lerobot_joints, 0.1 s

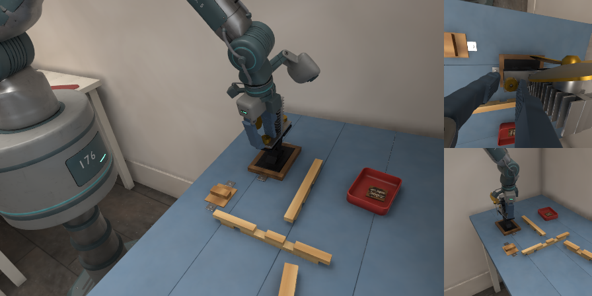R joints -6 49 94 25 34 18, 641 119 925, 8 24 -97, 52 82 25, 34. Torso joints 278. Base. Camera 733 -509 1340, -28 77 -58, 96 25 -12
{"j1.pos": -5.7, "j2.pos": 48.9, "j3.pos": 93.7, "j4.pos": 24.8, "j5.pos": 33.8, "j6.pos": 17.7, "grip.pos": 38, "t1.pos": 277.7, "forward.pos": 0.0, "left.pos": 0.0, "turn_left.pos": 0.0}

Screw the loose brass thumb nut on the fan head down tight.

{"j1.pos": -5.7, "j2.pos": 50.0, "j3.pos": 89.9, "j4.pos": 22.0, "j5.pos": 41.3, "j6.pos": -2.9, "grip.pos": 38, "t1.pos": 277.7, "forward.pos": 0.1, "left.pos": 0.0, "turn_left.pos": 0.0}
